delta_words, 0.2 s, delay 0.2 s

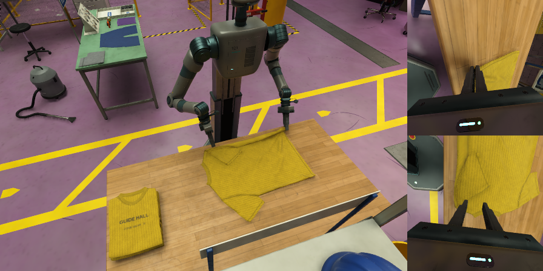R 11 1103 896, 23 95 -22, 21 -27 -94, 45. L 565 1212 1101, 5 76 -65, 32 -63 -71, 4. Base. Camera 1248, -3 75 66, 100 4 0

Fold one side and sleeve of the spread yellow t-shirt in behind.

R right 48 up 12 near 50 tipaway 9 ccw 2 tipleft 10 L right 0 tipaway 0 close 4 B500500500
